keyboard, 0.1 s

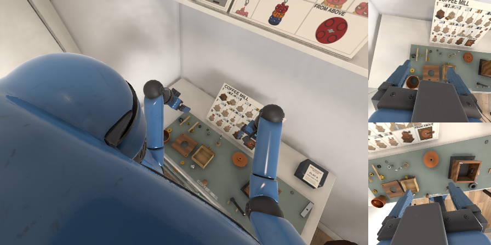R 311 675 324, 0 100 0, 74 0 -67, 94. L -18 602 497, 42 82 39, 68 0 -74, 94. Base. Camera 984, 0 84 54, 100 0 0

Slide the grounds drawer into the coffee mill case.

R> a2 f1 w2 q4 x40
